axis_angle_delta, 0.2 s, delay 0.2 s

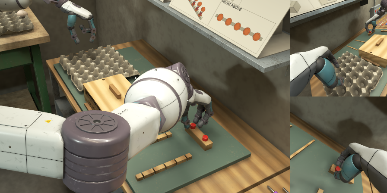R 899 -304 72, 0 -1 -100, 99 -10 0, 22, tips 21 36 153, 30 78 155, 5 79 155. L 782 294 174, -4 -22 -98, -89 46 -7, 24, tips 21 -27 153, 22 -89 155, 8 -55 92. Base. Camera 258 -919 801, 47 66 -58, 83 -56 2

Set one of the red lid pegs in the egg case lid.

right position: 0.0 0.0 -0.7; rotation: 0.35 -0.92 -0.15 0.1; gripper: 0.0; thumb: 0.0 0.6 0.0; index: 0.0 -0.9 0.0; middle: 0.0 -1.0 0.0
left position: 0.0 0.0 0.0; thumb: 0.0 0.0 0.0; index: 0.0 0.0 0.0; middle: 0.0 0.0 0.0
base: 0.0 0.0 0.0
